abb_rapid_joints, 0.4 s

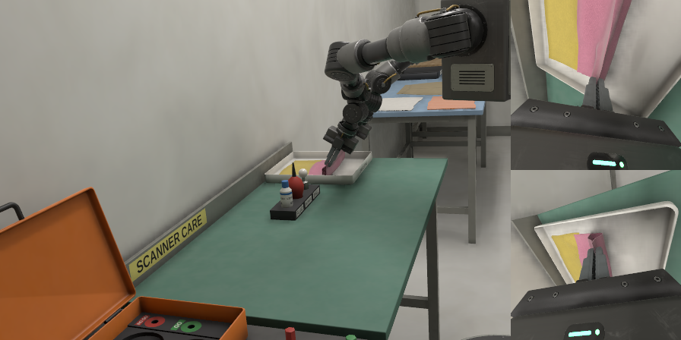R joints 82 14 -123 65 -29 -10 33, 709 -131 65, 48 19 -86, -79 -33 -51, 2. L joints 81 -5 -121 67 -63 -27 98, 629 68 66, 47 20 -86, -79 -33 -51, 3. Torso joints 865. Base. Camera -659 1661 625, 70 -67 -27, -71 -70 -10
T_ROB_R: MoveAbsJ [82.1,13.6,-123.5,64.8,-28.8,-10.2,32.5], vmax, fine, tool0;
T_ROB_R: g_MoveTo 2.5;
T_ROB_L: MoveAbsJ [81.5,-4.8,-120.8,66.8,-63.4,-27.2,98.3], vmax, fine, tool0;
T_ROB_L: g_MoveTo 2.5;
Set_torso [865.2];
Set_base [0.0,0.0,0.0];

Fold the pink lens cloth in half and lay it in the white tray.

T_ROB_R: MoveAbsJ [79.1,16.5,-121.4,68.9,-32.3,-12.3,31.5], vmax, fine, tool0;
T_ROB_R: g_MoveTo 0.0;
T_ROB_L: MoveAbsJ [78.2,-5.8,-121.2,68.3,-62.7,-25.7,100.8], vmax, fine, tool0;
T_ROB_L: g_MoveTo 2.1;
Set_torso [866.3];
